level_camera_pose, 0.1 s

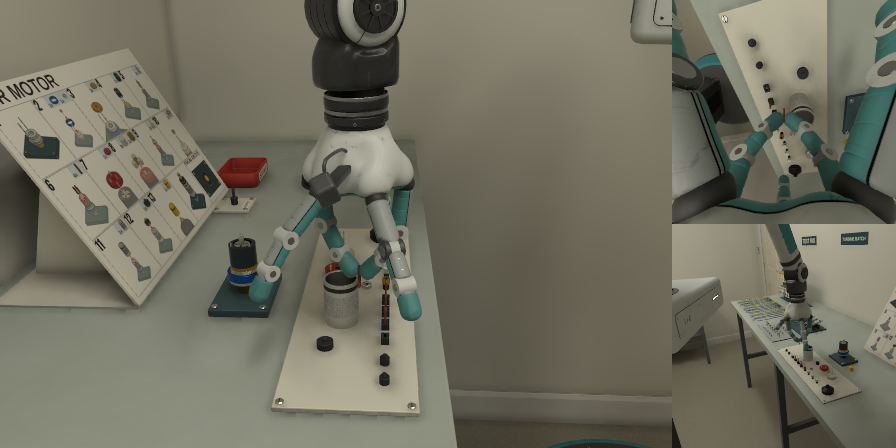R 15 272 529, 0 100 0, -32 0 95, 149, tips 0 -123 125, 110 -36 130, 5 6 146, -69 95 129, -7 -3 146. Camera 1212, -1 39 92, 100 3 0
R504568382500600500468500595149t500500500i500500500m500500500r500500500l500500500

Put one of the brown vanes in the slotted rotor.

R492562389500600500504500600146t500500499i502499499m496497497r500500501l505503497
